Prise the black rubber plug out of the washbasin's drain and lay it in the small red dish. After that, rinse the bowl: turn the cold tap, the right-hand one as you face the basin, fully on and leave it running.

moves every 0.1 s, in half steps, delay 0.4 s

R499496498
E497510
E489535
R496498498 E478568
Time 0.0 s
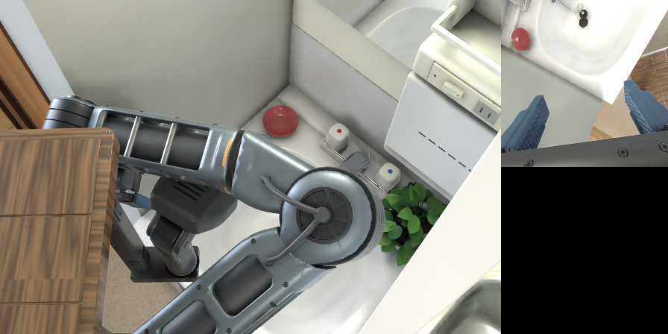C563 R452724361530594516486521403094e514654314

E468598
E462615
E462614
E468596
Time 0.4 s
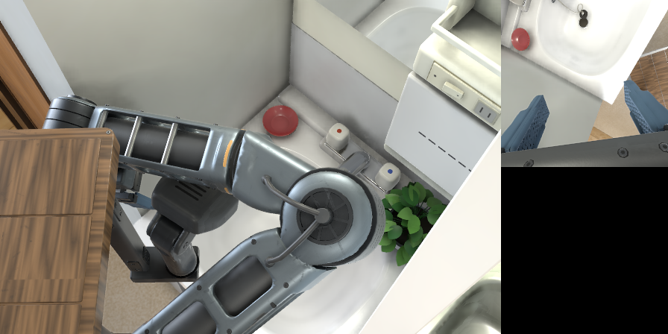C563 R452724361530594516486521403094e514654314

E479563
hold
hold
hold
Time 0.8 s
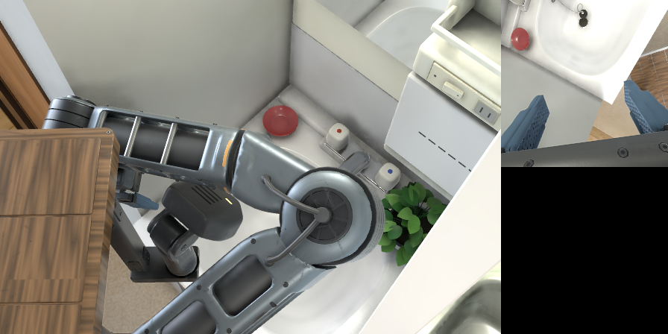C563 R452724361530594516486521403094e514654314

hold
hold
hold
hold
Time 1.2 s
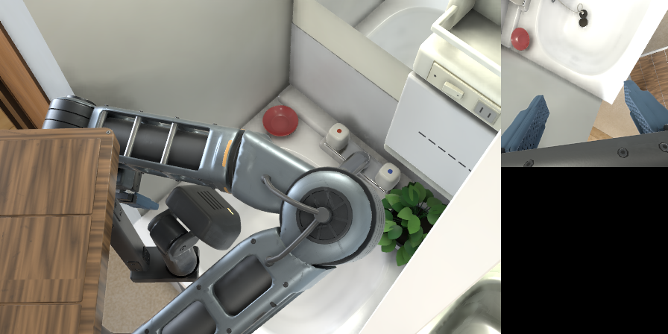C563 R452724361530594516486521403094e514654314

R499492499
R499482499e500484500
R499468499e500470500
R497458497e500462500
R499496499e501498501
R499516499e500518500
hold
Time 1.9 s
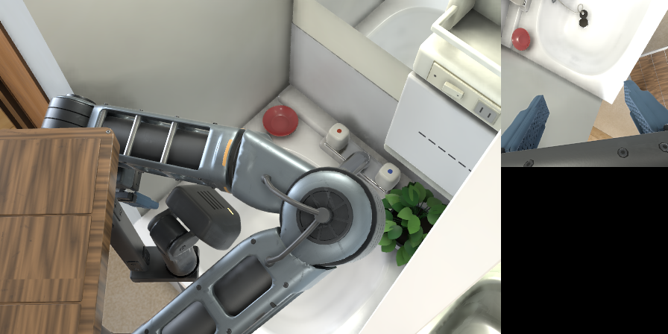C563 R452723361530594516486521403094e514653314

hold
hold
R497498497499500501460
R494496489490496505500
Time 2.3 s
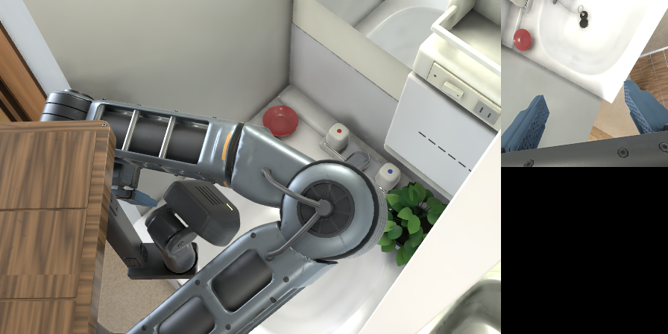C563 R452721361530594516486521403094e514651314

R489492476480490509500
R478482462468480519500
R466474451461470527500
R460464452463460531500
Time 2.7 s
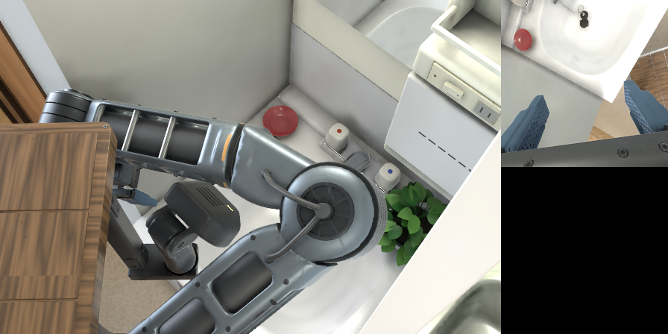C563 R452721361530594516486521403094e514651314

R461458454468454533500e516550507
R462454461477450533500e516554509
R465452467485446533500e510550512
R472450474492446534500e510550510
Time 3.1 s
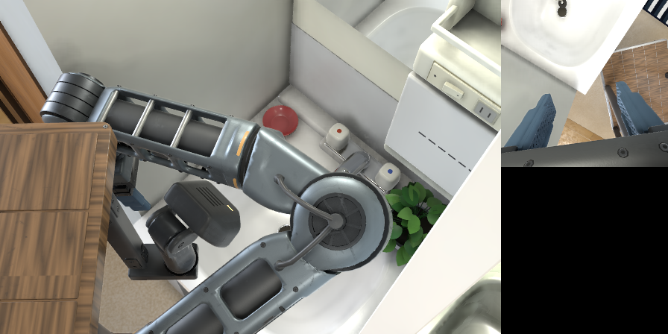C563 R448718353516599498499498400072e517655313

R480450484497448535500e511536500
R487448499502450538500e511524491
R495448514507452542500e514524485
R507452531513456548500e516538483
